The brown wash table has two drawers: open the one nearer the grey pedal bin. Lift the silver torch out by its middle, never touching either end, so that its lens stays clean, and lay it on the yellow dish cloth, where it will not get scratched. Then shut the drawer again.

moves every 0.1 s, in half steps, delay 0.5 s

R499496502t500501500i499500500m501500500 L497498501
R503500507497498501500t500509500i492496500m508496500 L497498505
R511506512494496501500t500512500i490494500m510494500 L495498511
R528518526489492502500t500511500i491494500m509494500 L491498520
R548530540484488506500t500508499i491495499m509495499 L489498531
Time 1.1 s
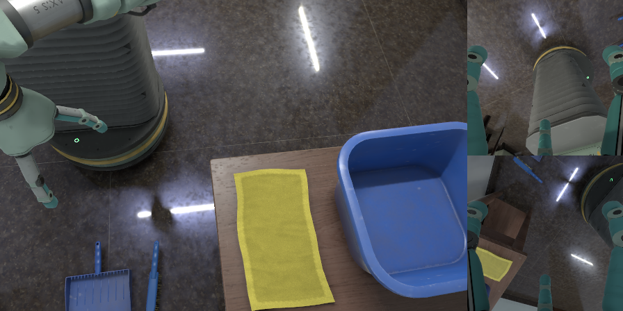C567 R434625305500600500487500599142t500418647i571541647m429541647e468584363 L487633442500600500513500401142t500582647i571459647m429459647e454574505

R567544555478482507500t500506500i491495500m509495500 L485498540
R582554565473480508500t500505500i491495500m509495500 L481498550
R590558571468476508500t500506500i490494500m510494500 L480496554
R593562573467476509500t500507500i490494500m510494500 L479496556
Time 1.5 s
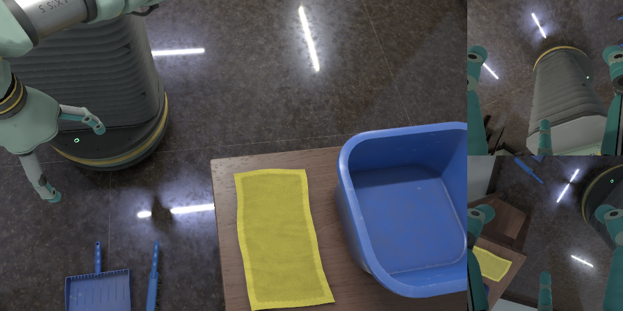C567 R436626307499600497485503599125t500429647i561535647m439535647e470586366 L487633443500600500513500401142t500582647i571459647m429459647e454574506

R595562574467476509500t500508500i490494500m510494500e518664631 L479496556e495500533
R595564574467476509500t500508500i490494500m510494500 L477498555e486500553
R595564574467476509500t500508500i490494500m510494500 L476498556
R595562574467474509500t500508500i490494500m510494500 L478498558
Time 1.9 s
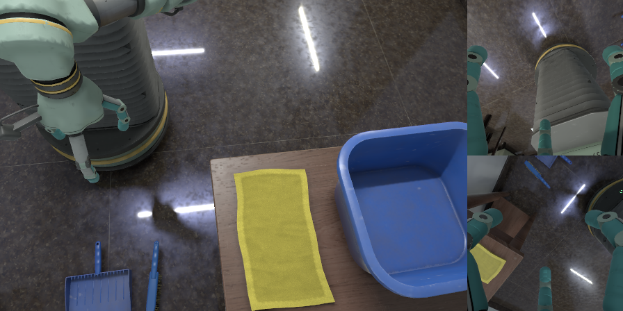C567 R449635316496598482474516595104t500437647i551529647m449529647e480603384 L484633451500600500513500401142t500582647i571459647m429459647e453573514

R593562573469474510500t500508500i489494500m511494500 L478498558
R595564570469474510500t500511500i495497500m505497500 L479498556
R598566562467476509500t500512500i495497500m505497500 L478498553
R602566552467474509500t500512500 L482498548
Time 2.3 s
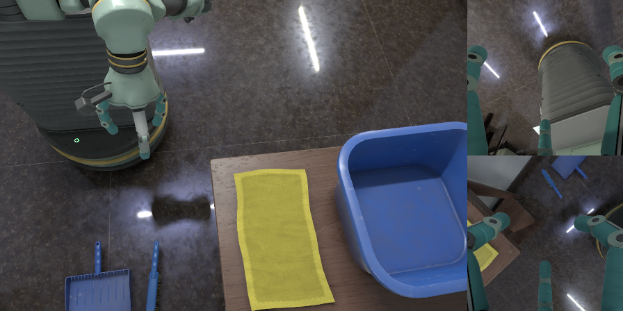C567 R465646328494592462459532585079t500446647i539522647m461522647e481631406 L481633460500600500513500401142t500582647i571459647m429459647e450572524

R604568542466474508500t500503499i494496498m506496498 L484498538
R608570530464472510500t500514496i480488492m520488492e439616458 L489496527
R608572523464472510500t500504499i495497499m505497499e444602436 L493496514
R611572518464472510500t500515496i486492494m514492494
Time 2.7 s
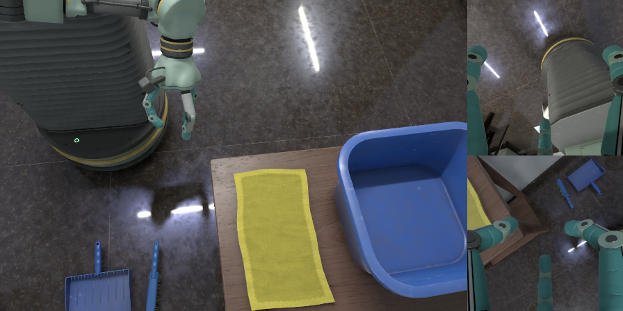C567 R482657339495583444445544571058t500459647i530517647m470517647e472657419 L478633470500600500513500401142t500582647i571459647m429459647e446572533

R610570516464472510500t500497502i511506504m489507504 L497498501
R611570515464472510500i510506503m490506503
R611570515464472510500
R612568513464472510500
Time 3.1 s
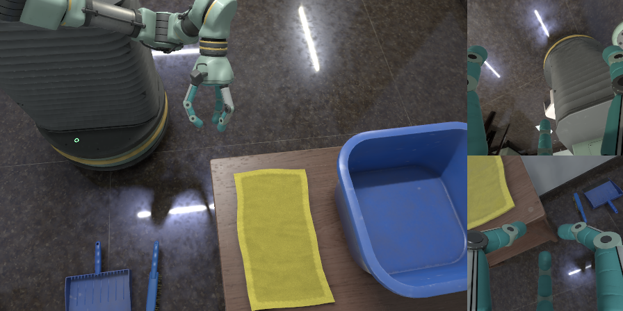C567 R501668345500569428432553550029t500471644i517510643m483509643e460678416 L476633475500600500513500401142t500582647i571459647m429459647e444572538

R605564513467474509500
R595556509470476509500
R575542507477480506500
R555528504482484502500
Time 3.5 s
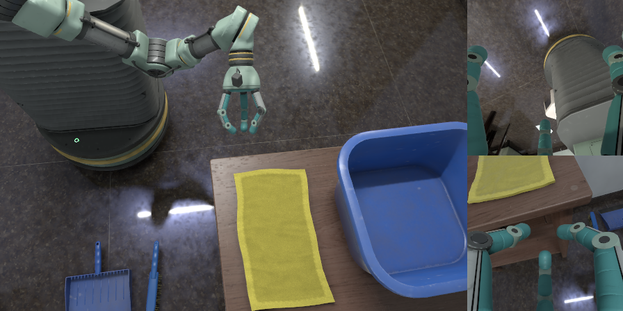C567 R520681348509553415422556527044t500469646i526515646m474515646e455686402 L476633475500600500513500401142t500582647i571459647m429459647e444572538

R533512501490490500500
hold
hold
hold
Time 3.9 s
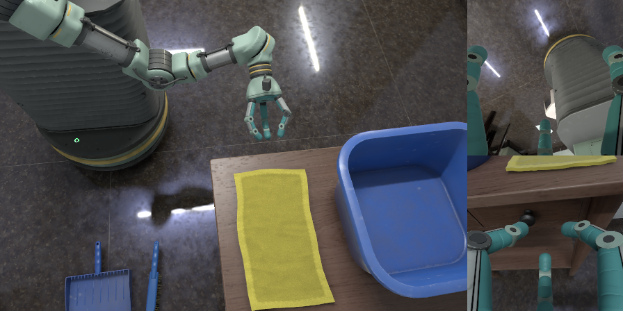C567 R537692351518537409416554506047t500468646i527516646m473516646e458684395 L476633475500600500513500401142t500582647i571459647m429459647e444572538

hold
hold
R498496499
hold
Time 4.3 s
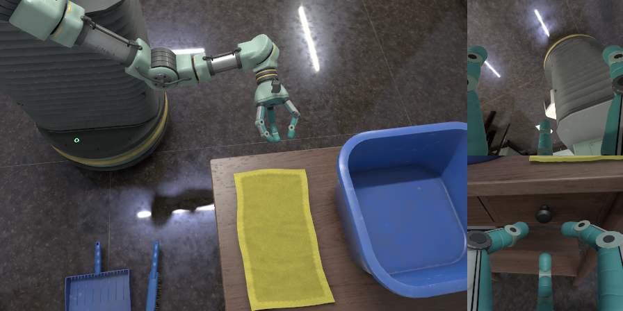C567 R542694351522533408416554500048t500468646i527516646m473516646e460682394 L476633475500600500513500401142t500582647i571459647m429459647e444572538

L496496502
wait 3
R498496499
R501500491
R503504478
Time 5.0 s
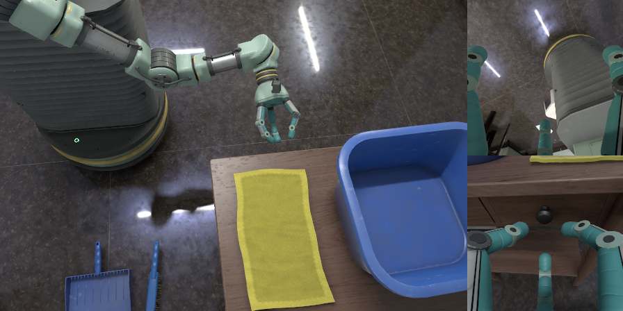C567 R542694351522533408416554500048t500468646i527516646m473516646e460682394 L476633475500600500513500401142t500582647i571459647m429459647e444572538

R508512457
R513516439
R514520430
R514520432498500499500
R510518442
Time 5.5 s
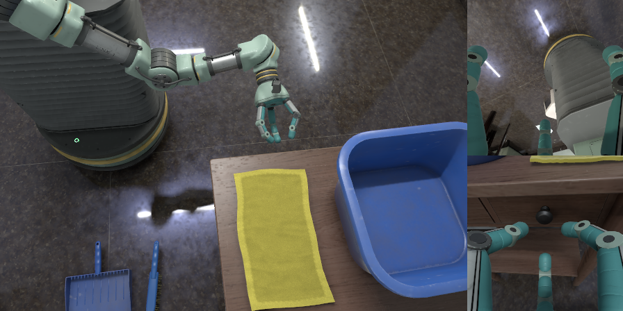C567 R542694350522533408416554500048t500468646i527516646m473516646e460682393 L475633476500600500513500401142t500582647i571459647m429459647e444572538

R509514455
R504508469
R502502479
hold
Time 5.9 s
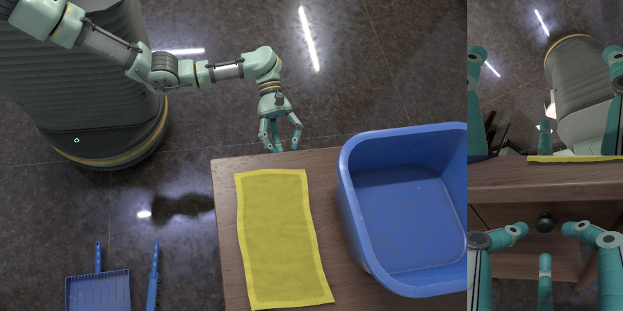C567 R545698340522533408416554500048t500468646i527516646m473516646e462680387 L475633476500600500513500401142t500582647i571459647m429459647e444572538

hold
hold
hold
R497498501
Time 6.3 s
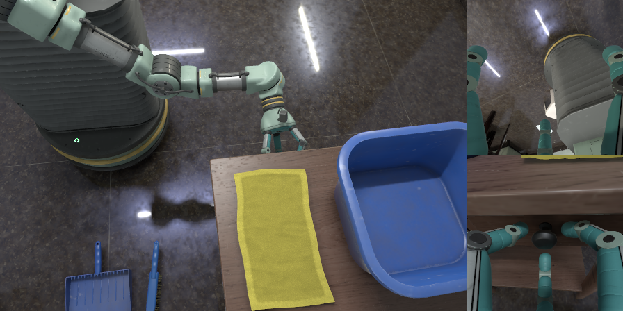C567 R546701332522532408416554499048t500468646i527516646m473516646e463678384 L475633476500600500513500401142t500582647i571459647m429459647e444572538

Rt500504500i497498500m503498500
Rt500505500i496498500m504498500
hold
Rt500505500i496498500m504498500
Rt500505500i496498500m504498500
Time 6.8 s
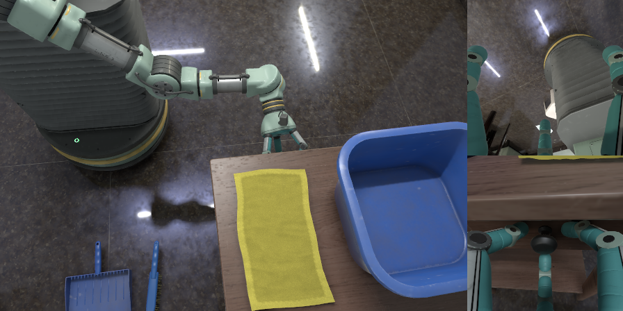C567 R547701331522532408416554499048t500468646i527516646m473516646e463678384 L475633476500600500513500401142t500582647i571459647m429459647e444572538

Rt500505500i496498500m504498500
Rt500502500i496498500m504498500
Rt500499500i496498500m499500500
Ri496498500m499500500
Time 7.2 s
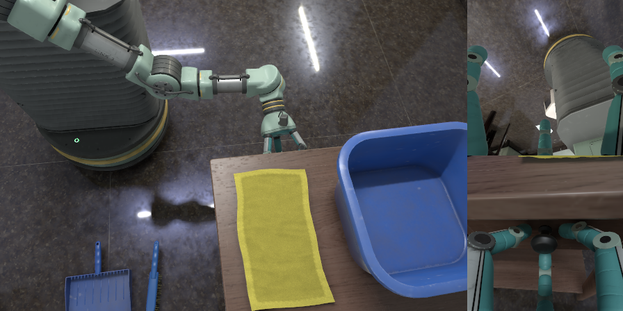C567 R547701331522533408416554499038t500473646i524514646m476514646e463677384 L475633476500600500513500401142t500582647i571459647m429459647e444572538

Ri496498500
Rt500513495i487492493m515491493
Rt500521491i478487486m525486486
Rt500518492i480488487m522487488
